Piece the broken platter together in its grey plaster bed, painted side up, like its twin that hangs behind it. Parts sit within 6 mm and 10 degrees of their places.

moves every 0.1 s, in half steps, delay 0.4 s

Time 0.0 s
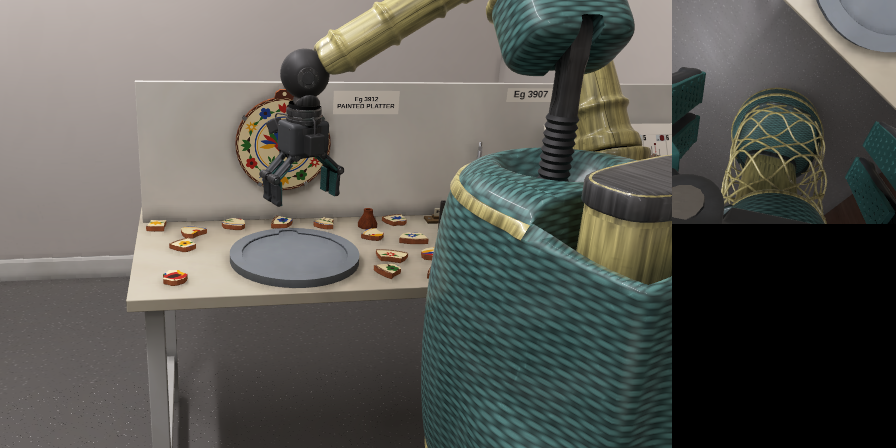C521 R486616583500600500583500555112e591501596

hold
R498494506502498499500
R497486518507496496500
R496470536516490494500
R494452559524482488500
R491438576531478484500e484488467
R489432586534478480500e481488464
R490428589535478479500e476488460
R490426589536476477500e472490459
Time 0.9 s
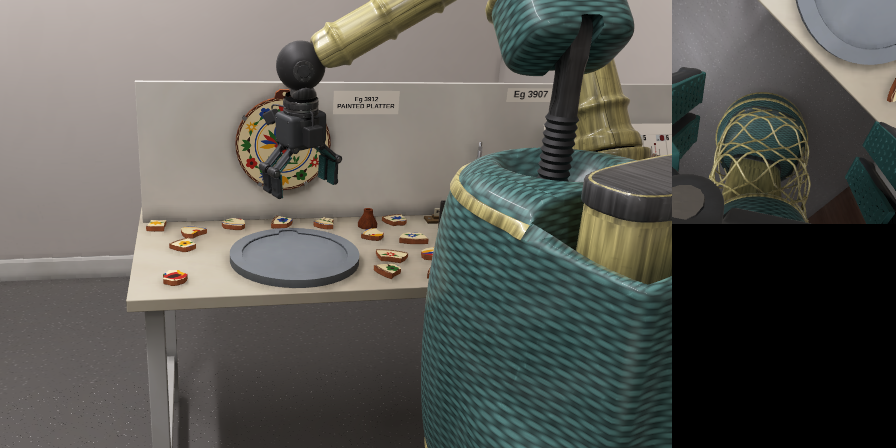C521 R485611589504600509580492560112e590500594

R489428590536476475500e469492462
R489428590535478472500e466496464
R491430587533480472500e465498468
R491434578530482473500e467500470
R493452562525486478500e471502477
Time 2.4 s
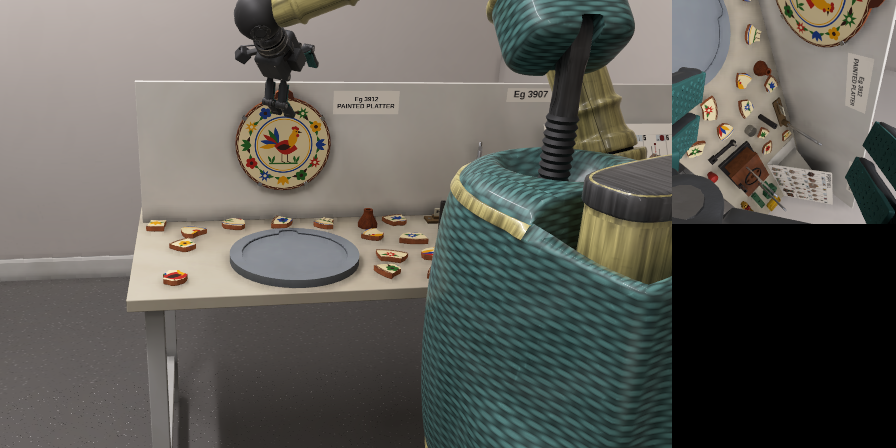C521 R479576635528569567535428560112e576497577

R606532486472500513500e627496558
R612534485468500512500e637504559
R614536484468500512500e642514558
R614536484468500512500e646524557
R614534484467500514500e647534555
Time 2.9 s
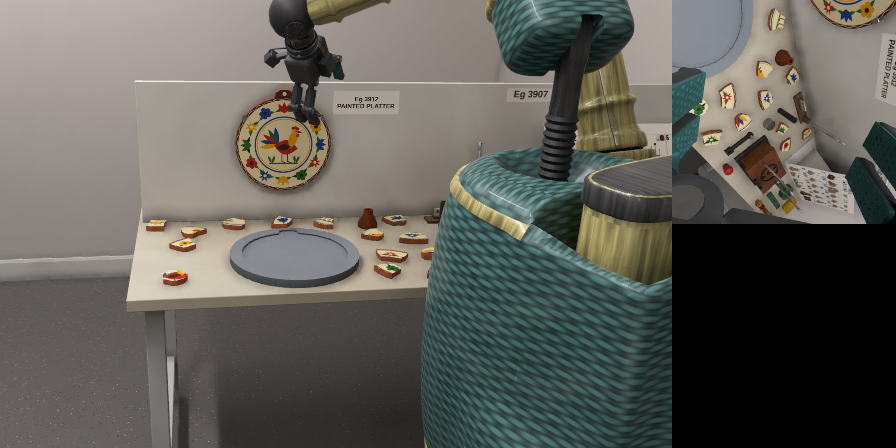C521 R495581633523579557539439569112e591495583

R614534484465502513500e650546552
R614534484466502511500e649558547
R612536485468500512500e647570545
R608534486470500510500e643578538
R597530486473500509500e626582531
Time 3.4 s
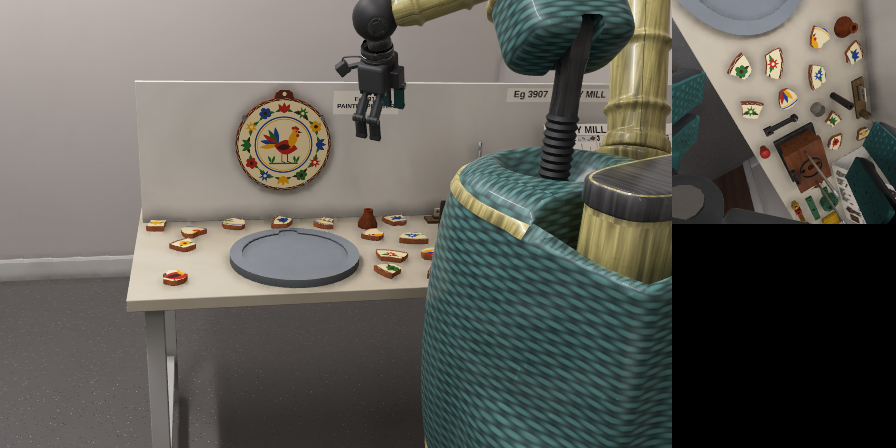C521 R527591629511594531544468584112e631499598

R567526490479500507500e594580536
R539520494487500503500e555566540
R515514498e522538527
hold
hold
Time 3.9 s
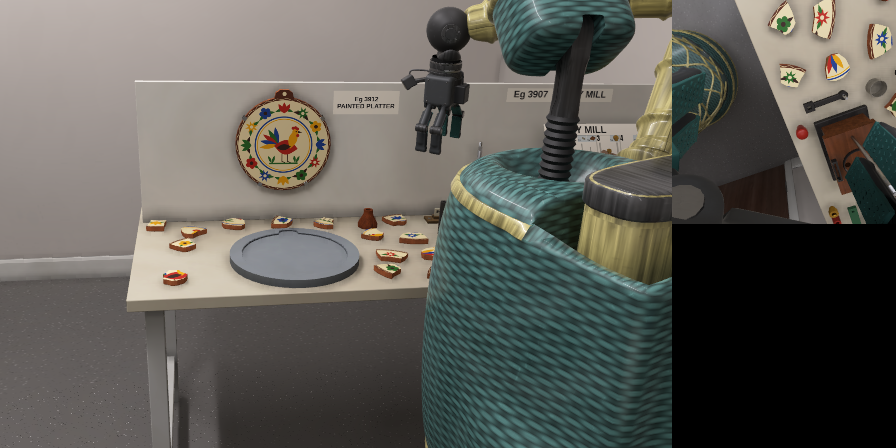C521 R556600625500600504546496589112e671519609

hold
B499500500
B490500500
B476500500
B462500500
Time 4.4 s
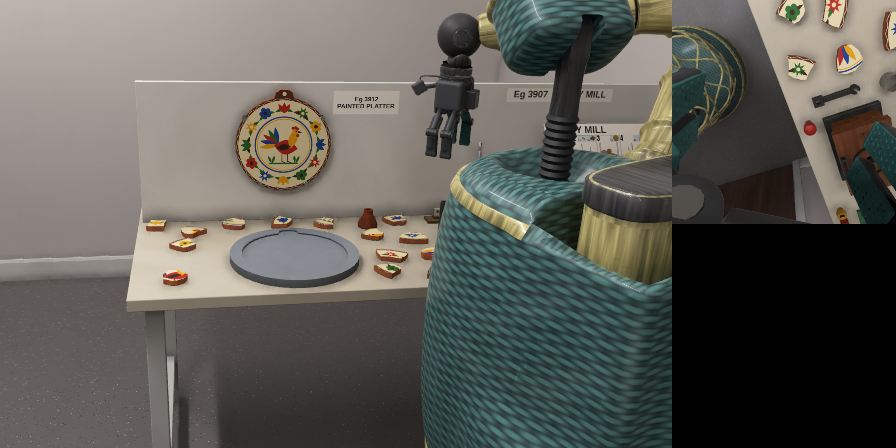C521 R559602625500600500546500589112e678528615

B455500500
B456500500
B466500500
B481500500
hold
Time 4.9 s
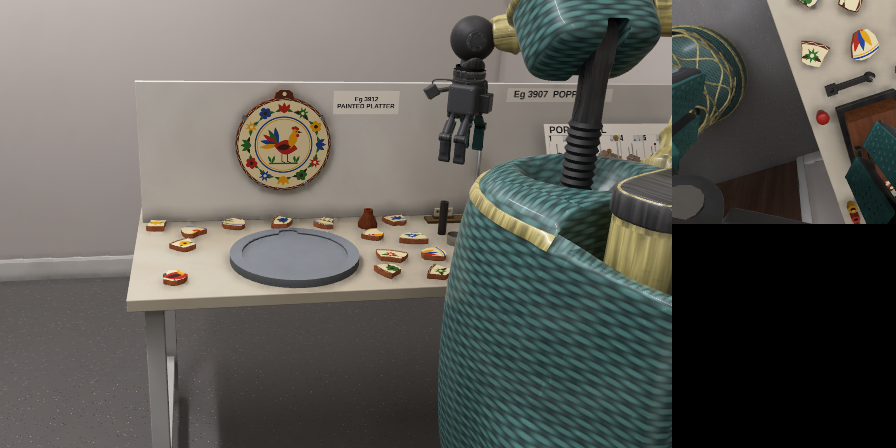C521 R566602614500600500546500589112e683528606

hold
hold
hold
hold
hold
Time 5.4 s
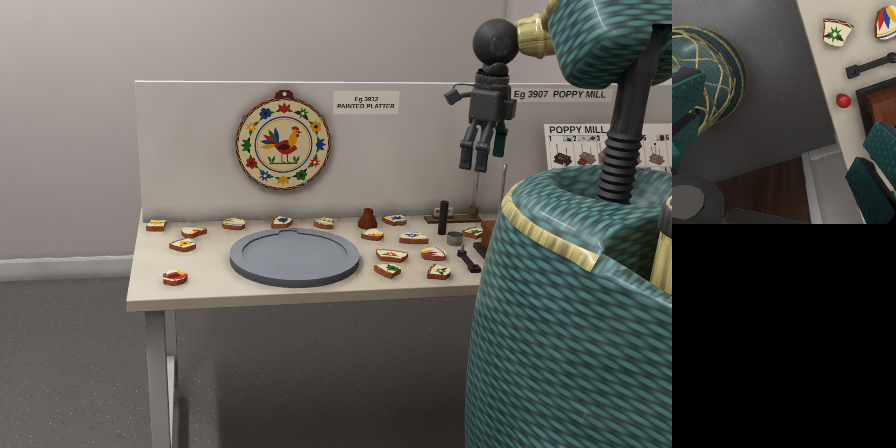C521 R572602605500600500546500589112e692528594

R513500512499502498500e512524516
R530500525499502496500e528554533
R555504548496504493500e546594552
R576504569494506490500e556610551
R588506580493508488500e555588526
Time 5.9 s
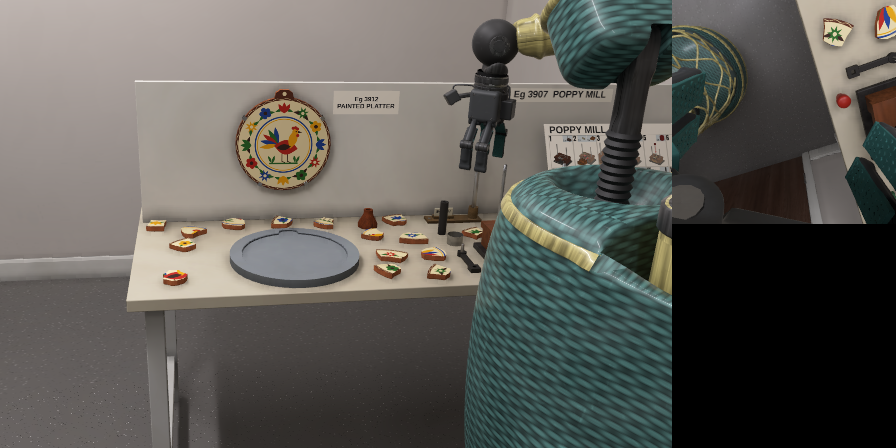C521 R573602605500600500546500589112e692528594

R592504581494508486500e548562505
R592502580496508484500e542550497
R595502582496508484500
R595504584496508484500
R593504584496506484500
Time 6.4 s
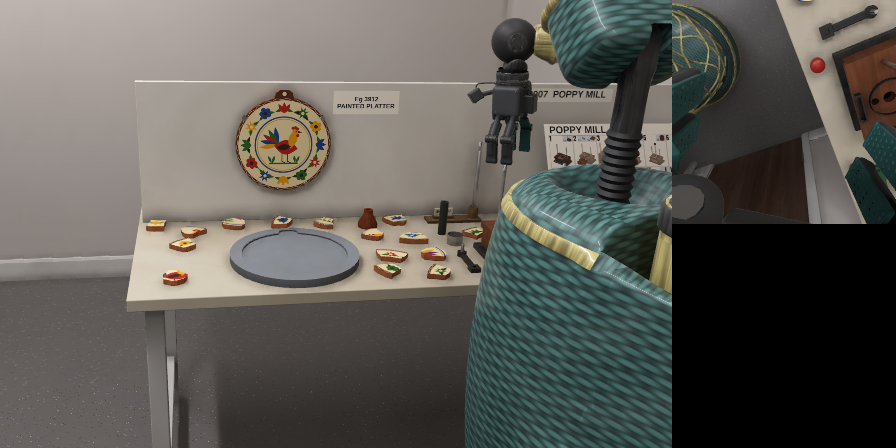C521 R592603622508600495551501586112e704551604

R593502584496506484500e521534500
R593502582496508484500e516532502
R590504581496508484500
R582504572498506485500e504496495
R558506551501504488500e503486490
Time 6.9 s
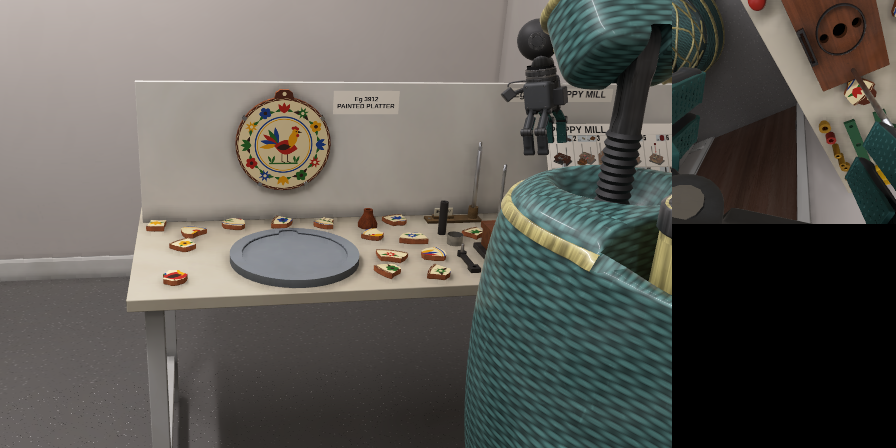C521 R618604645520597489557498582112e715563603

R533508530502502492500
R513504514
hold
R501498498501500498500
R499498498
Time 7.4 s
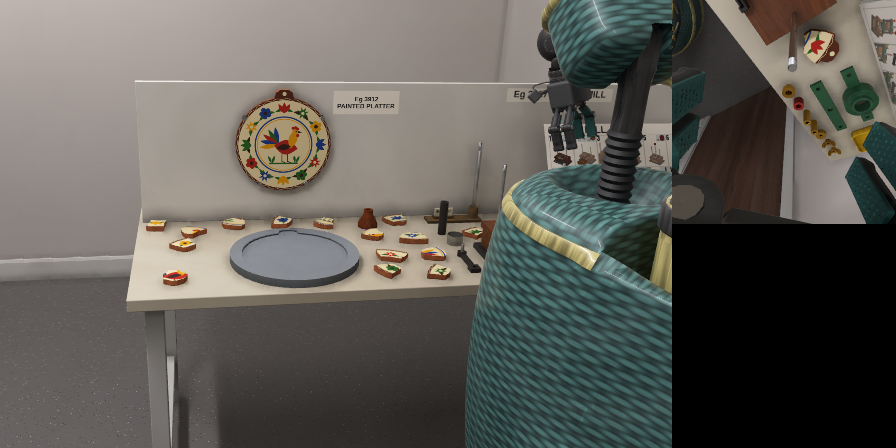C521 R639606664529594484561495579112e718567602

R496500499500502500460
R488504505504510499460
R477510514510522501460
R457520528518544501462
R440532537524564503500
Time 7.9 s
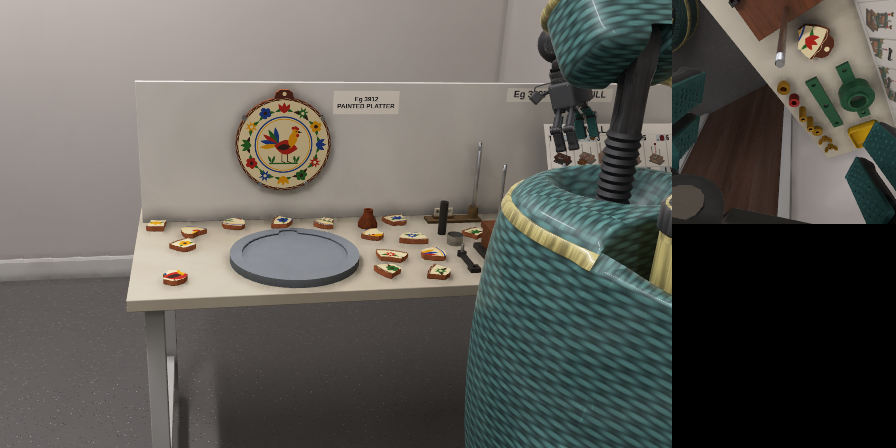C521 R640606665530594484562494579112e718567602

R428538544526576503500e454470523
R423538547526582505500e451474526
R422540549525584507500e449476525
R422540549525584509500e447476525
R420542548522586510500e447480525
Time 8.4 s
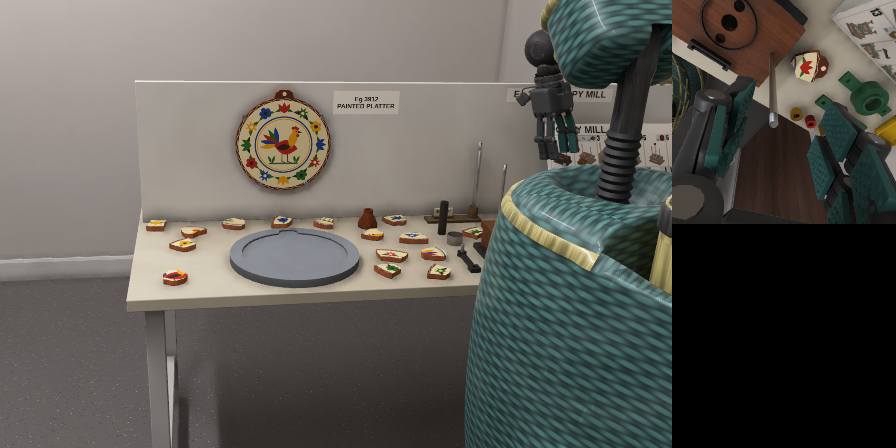C521 R629612672524596487587485547054e712561605

R420544548518586511500e447484527
R427556546515578513500e449492527
R437566541513570512500e456500525
R455576529507554510500e466512524
R468578518506534508500e477518523
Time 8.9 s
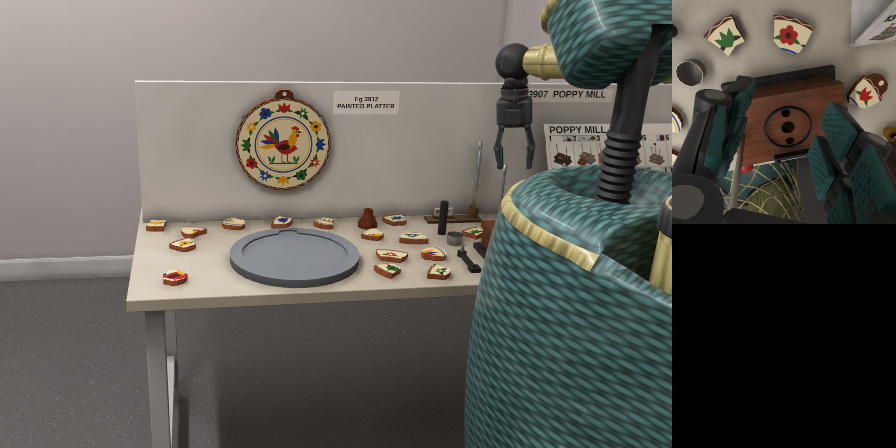C521 R607624685510599494593488466054e696554612

R483580510505520505500e488522520
R493578504e493524517
R498576499e496526515
R501572498e496526515
R501556498e497520512
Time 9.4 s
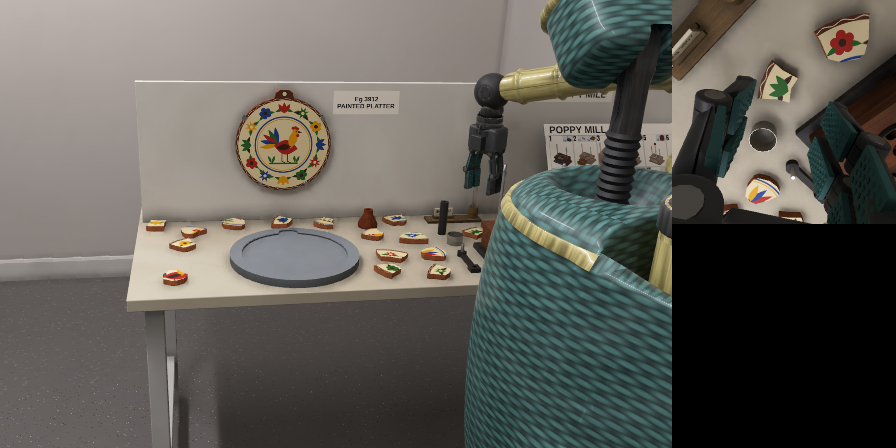C521 R594644694501600499565499424054e684554619

R498540499e498514508
R498518499
hold
R501498498
hold
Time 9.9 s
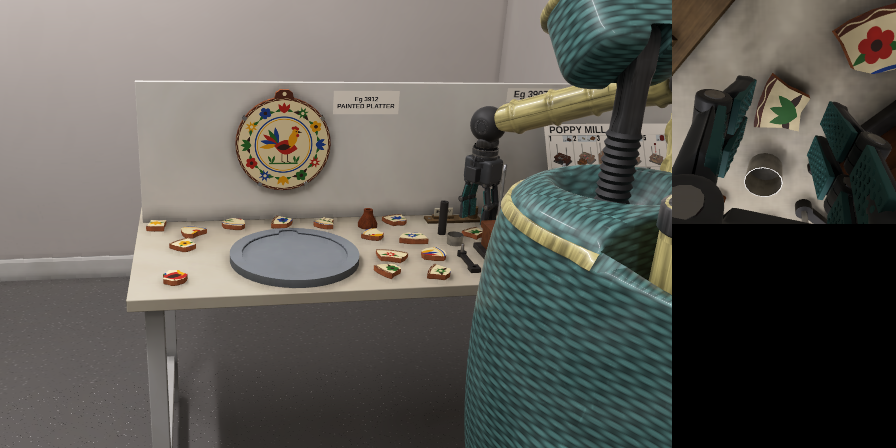C521 R594663694500600500564500423054e681561624

R498498499500502500500
R498498499
R497506497
R493520496
R492528498
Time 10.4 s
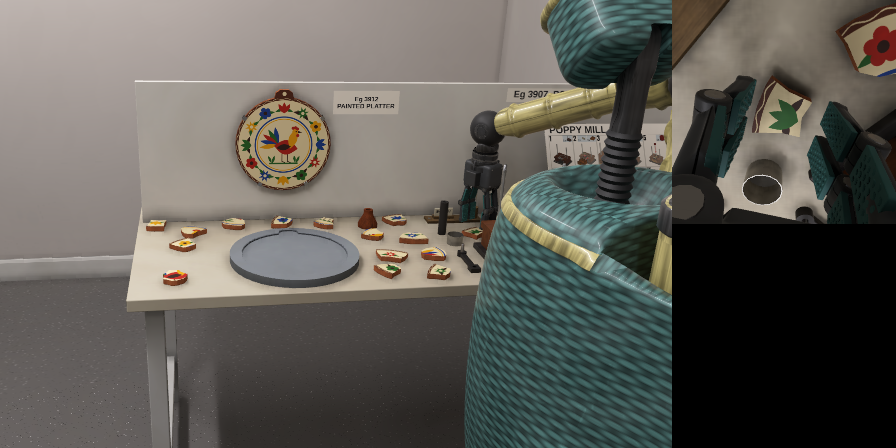C521 R594664694500600500564500423054e681562625

R494528498
R499520498
hold
R498500499500500500483
hold
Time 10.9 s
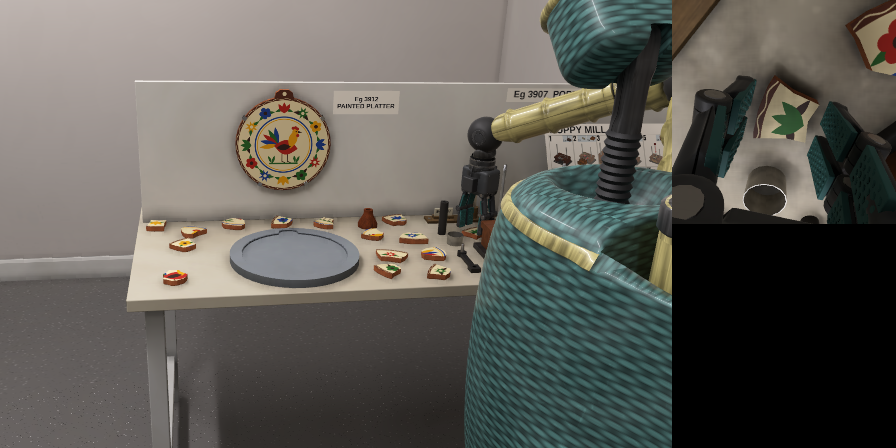C521 R592669694500600500564500423054e679562626

hold
hold
R501490498e507502498
R501472498500500500491e510498494
R500448500e511486489
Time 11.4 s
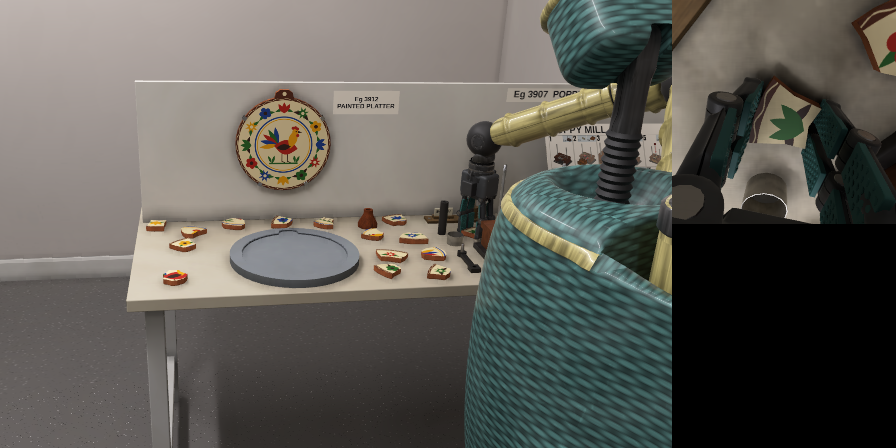C521 R592671694500600500564500423044e678563626

R498424499e511476484
R499412498e510470480
R499410498e510470480
R493410496500498500500e503468482
R483408493500496500500e494466484
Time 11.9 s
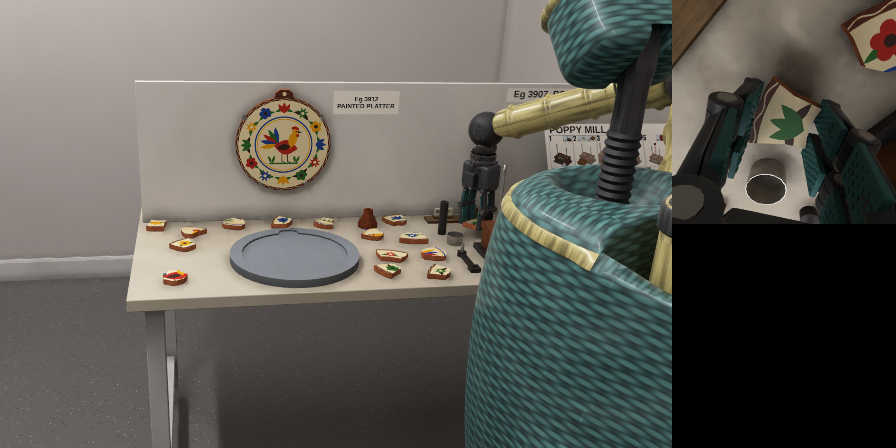C521 R592663694500600500564500423043e680562625

R461416485501492498500e477466492
R432432475501484498500e458468501
R407456468500478500500e440470508
R390480461500476500500e428476513
R383494457500474500500e420482517
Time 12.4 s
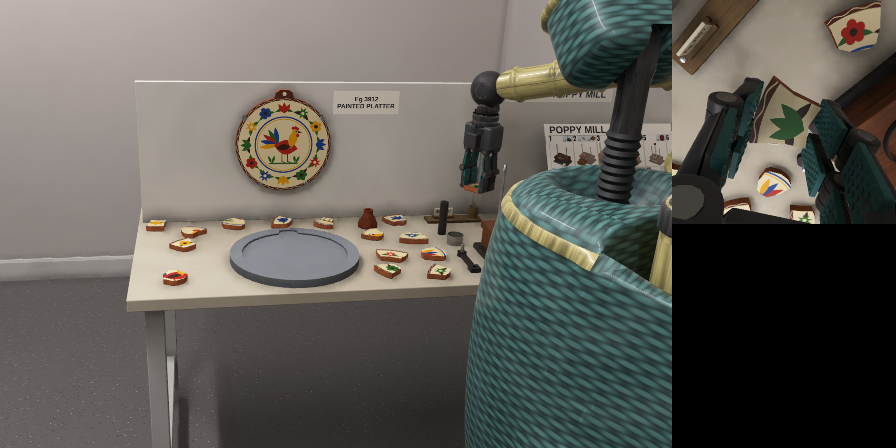C521 R590638693499600500565500424043e682553620

R379498456499472502500e417486516
R381500457499474502500e415490516
R381500457499474502500e413494513
R381498457499472502500e412496511
R381498457500472500500e410500510
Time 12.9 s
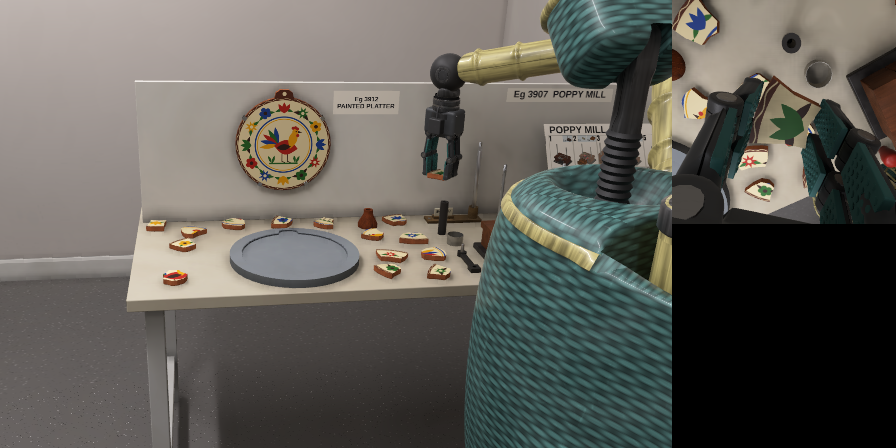C521 R562630683501600500580500440043e665546622

R381500457500474500500e407500507
R381500457499474502500e406502503
R383500457501474502500e407506499
R383498457501474502500e404508496
R381498457499472502500e402512496
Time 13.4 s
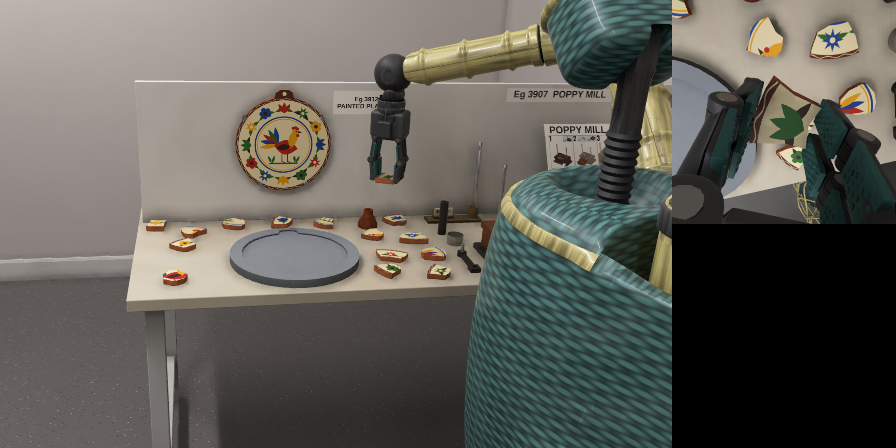C521 R529630671501600500593499463043e639544625

R381500457500472500500e398518493
R383500457502474501500e398520486
R383500457501474502500e399522482
R385504458499474502500e398526480
R388512461500474500500e401532477
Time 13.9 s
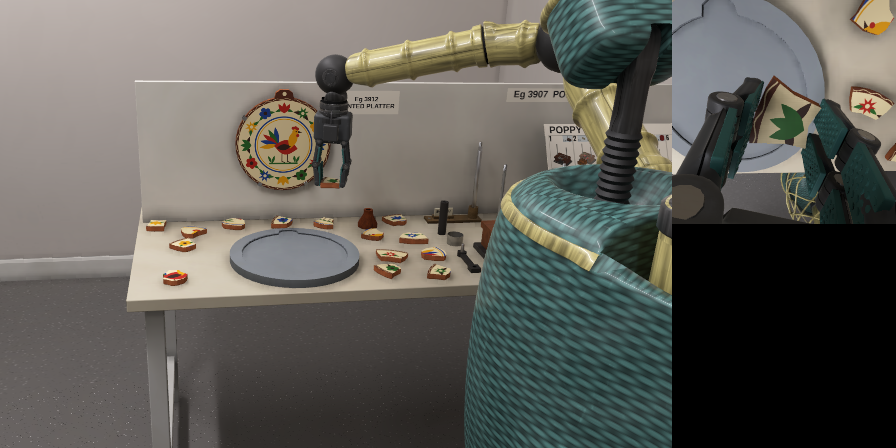C521 R496630658500600499599499489043e612546625

R403530467502478501500e412538480
R426554473501484502500e432544490
R453572483501490502500e457544498
R479580494501494502500e475540508
R494582500e489536511
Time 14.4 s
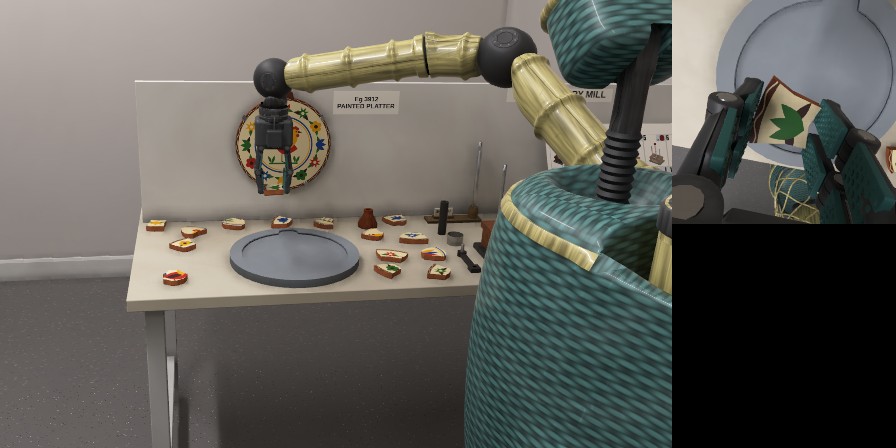C521 R465632647501600499599499514043e582553619

R500580500e489534511
R502570501e493530510
R500554500e493526509
R500532500
R502512499
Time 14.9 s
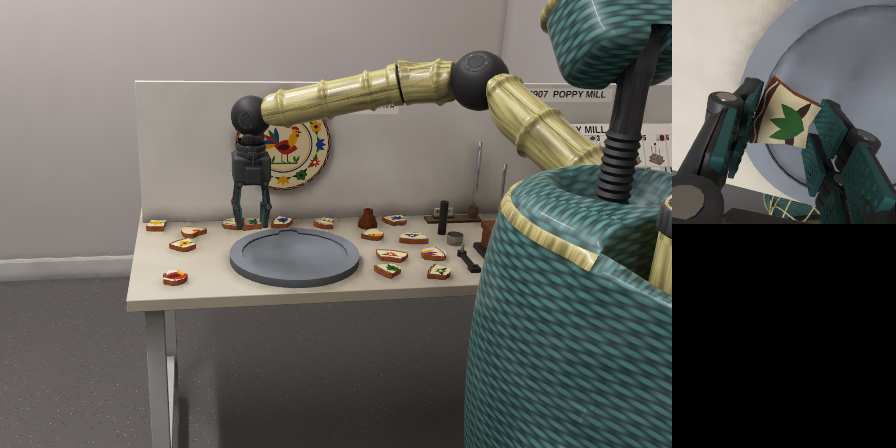C521 R455653643500600500598500521043e570565619

hold
R500498500
hold
R501500498
R505502495500496500500
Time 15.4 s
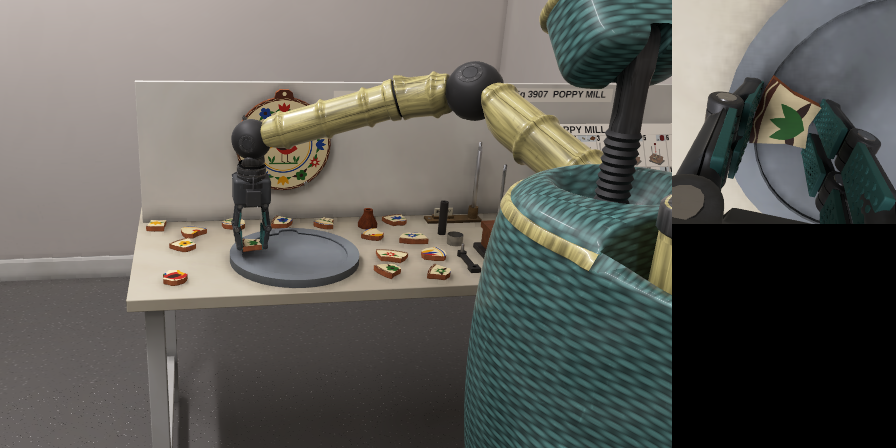C521 R456663643500600500598500521043e569570621

R505506495
R503516497
R501518498
R500514500
R500508500
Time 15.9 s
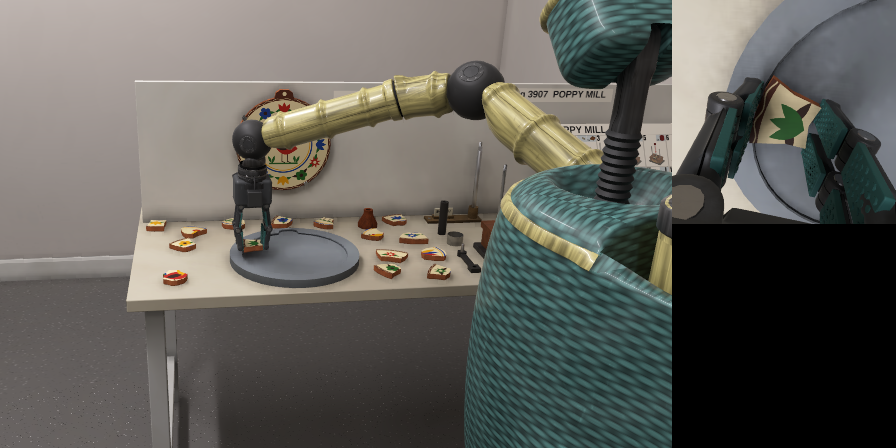C521 R456664643500600500597500523043e569570621

hold
hold
hold
R500498500500500500510
R500498500500500500506
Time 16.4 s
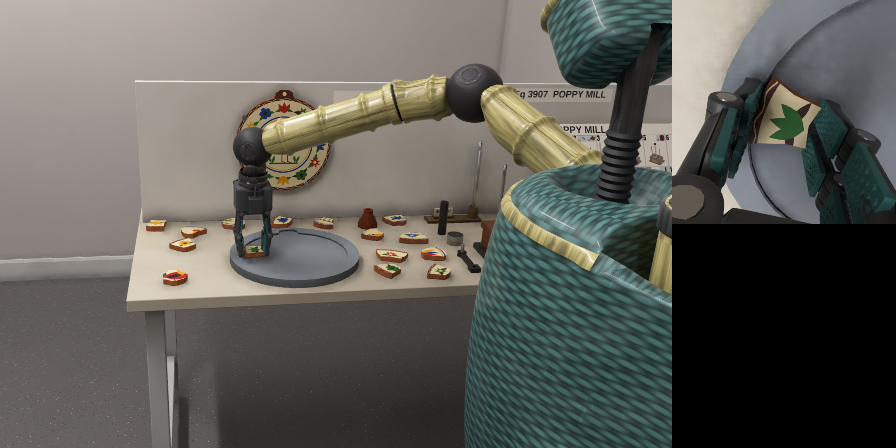C521 R456667643500600500597500523043e569571621

hold
hold
R500494500
R500486500
R500470500
R501456498e507484498
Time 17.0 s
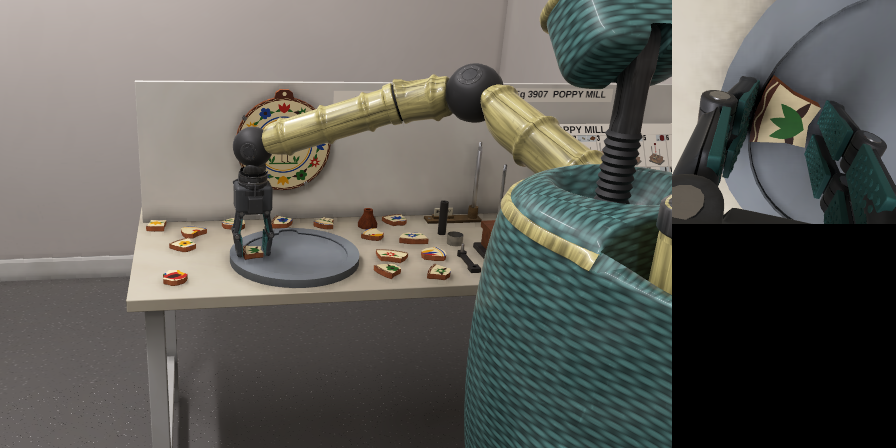C521 R456667643500600500597500523050e569571621

R501454498e507484498
R500466500e505488497
R500478500
hold
hold
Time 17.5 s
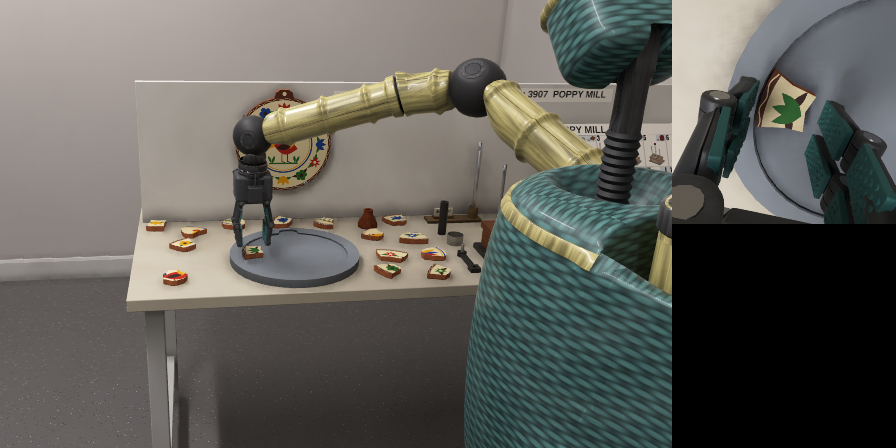C521 R456660643500600500597500523050e570568621

hold
Re492488492
Re482466474
R499498498e475456464
Re472456459
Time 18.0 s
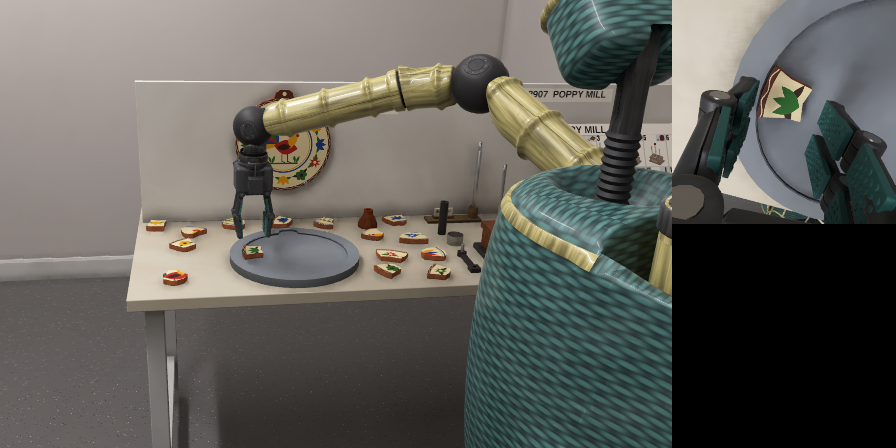C521 R457656643500600500597500523050e571566620

Re471458457
Re469460454
Re467464454
Re467468454
Re467472454
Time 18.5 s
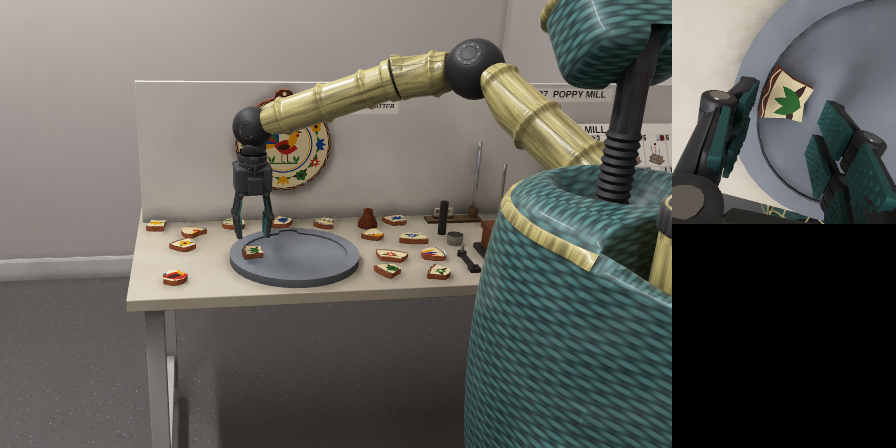C521 R456656643500600500597500523050e566558613

Re476482466
hold
hold
R500484500500500500526
R499462498
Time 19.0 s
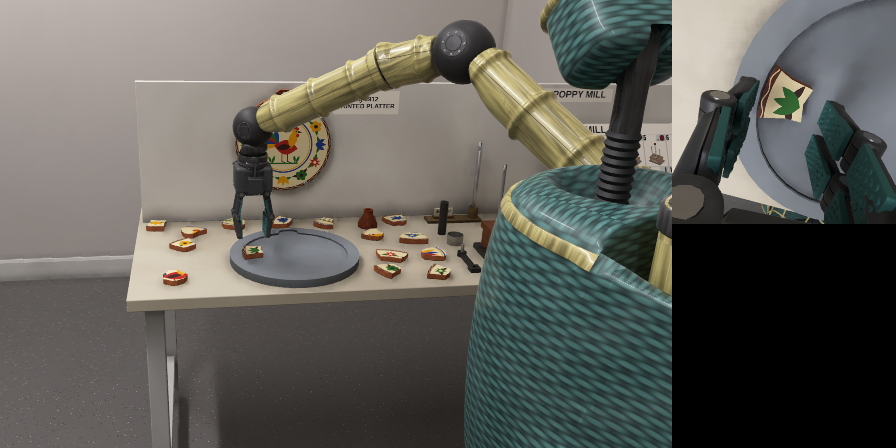C521 R456656643500600500597500522050e558548600

R501438498
R500422500
R500412500
R501412498
R500412500
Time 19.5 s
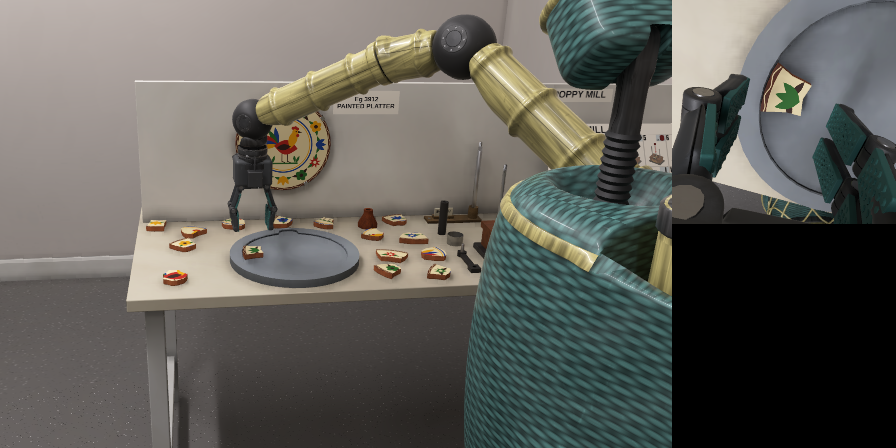C521 R456651643500600500597500522073e557546598

R500412500e513476491
R502412499
R510412503
R528414504500504500500
R552422508500510500500
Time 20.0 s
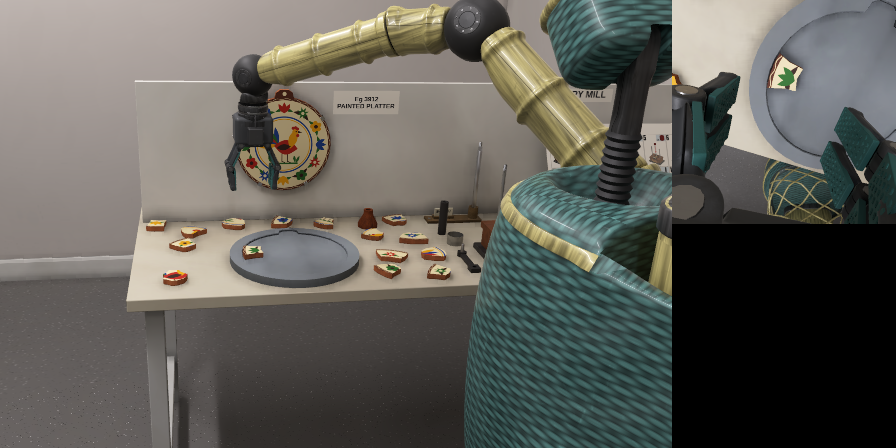C521 R456626643500600500597500522076e561537593

R582444512498516499500e569448496
R604470514498518499500e587446501
R616490518500520500500e594446499
R620496517501522498500e593450495
R622498515499522498500e591456494
